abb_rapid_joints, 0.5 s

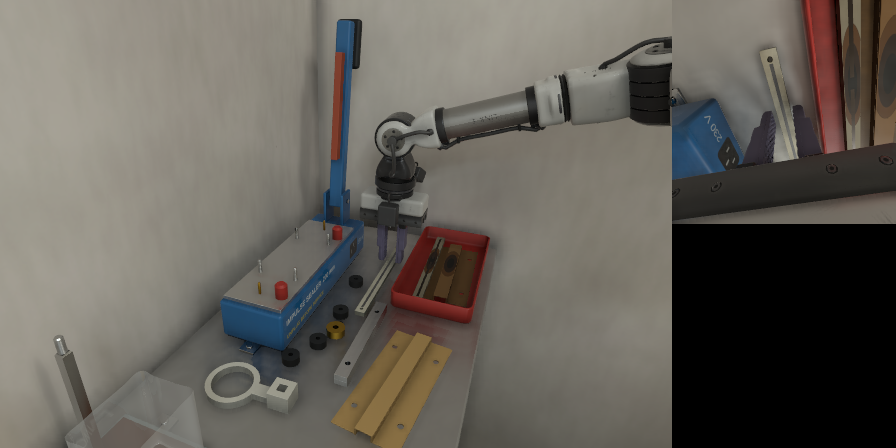R joints 59 95 -108 86 -84 73 93, 782 -178 23, 0 0 -100, -93 -38 0, 21. Torso joints 688. Base. Camera 345 405 428, 64 -64 -43, -71 -71 0
MoveAbsJ [59.0,95.0,-107.6,85.7,-83.6,72.9,92.9], vmax, fine, tool0;
g_MoveTo 21.2;
Set_torso [687.9];
Set_base [0.0,0.0,0.0];

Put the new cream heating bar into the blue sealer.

MoveAbsJ [58.9,94.3,-108.2,85.4,-84.2,72.2,93.3], vmax, fine, tool0;
g_MoveTo 9.2;
